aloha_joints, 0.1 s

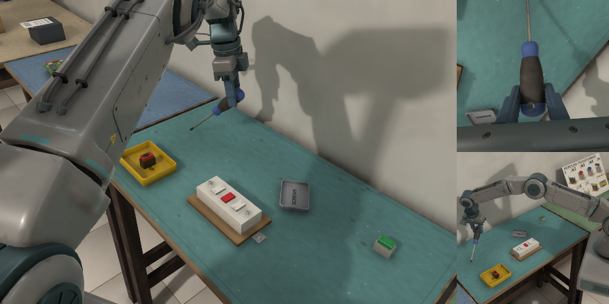R joints -4 65 6 48 -17 68 98, 758 43 139, 2 -17 -98, 100 10 1, 32. Torso joints 600. Base. Camera -13 -214 589, 75 26 -61, 34 -94 2
[-0.075, 1.132, 0.104, 0.835, -0.289, 1.189, 1.706, 0.29, 0.600, 0.000, 0.000, 0.000]

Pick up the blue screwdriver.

[-0.229, 1.118, -0.042, 0.835, -0.453, 1.232, 1.769, 0.20, 0.600, 0.000, 0.000, 0.000]
